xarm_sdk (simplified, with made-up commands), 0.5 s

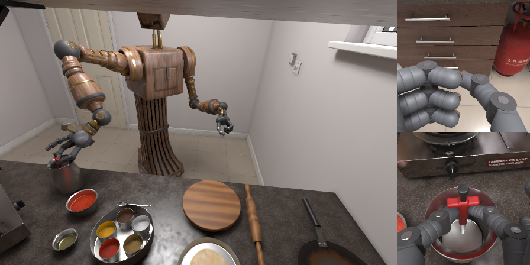R 473 -712 158, 8 -83 -55, -98 -15 8, 9, tips 0 -14 145, 23 76 146, 0 12 147, -23 77 146. L 620 140 57, 67 -59 -44, -70 -71 -11, 0, tips 0 0 145, 23 -11 109, 0 -11 108, -23 -11 108. Camera 1277 -672 660, -64 58 -51, 65 76 5
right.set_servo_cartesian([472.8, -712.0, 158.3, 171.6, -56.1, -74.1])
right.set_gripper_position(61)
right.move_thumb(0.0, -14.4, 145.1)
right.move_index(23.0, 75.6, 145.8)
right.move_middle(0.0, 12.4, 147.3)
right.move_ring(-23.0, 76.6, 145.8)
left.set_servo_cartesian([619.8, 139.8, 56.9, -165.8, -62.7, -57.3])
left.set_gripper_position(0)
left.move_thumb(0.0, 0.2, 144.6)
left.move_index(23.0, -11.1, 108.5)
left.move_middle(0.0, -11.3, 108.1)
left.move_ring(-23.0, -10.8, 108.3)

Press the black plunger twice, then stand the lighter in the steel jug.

right.set_servo_cartesian([472.0, -712.2, 158.6, 171.6, -56.1, -74.2])
right.set_gripper_position(268)
right.move_thumb(0.0, -32.8, 144.4)
right.move_index(23.0, 89.3, 138.8)
right.move_middle(0.0, 29.6, 146.6)
right.move_ring(-23.0, 91.7, 137.2)
left.set_servo_cartesian([619.6, 139.8, 56.9, -165.8, -62.7, -57.3])
left.move_thumb(0.0, 0.1, 144.7)
left.move_index(23.0, -11.1, 108.6)
left.move_middle(0.0, -11.1, 108.0)
left.move_ring(-23.0, -10.7, 108.8)
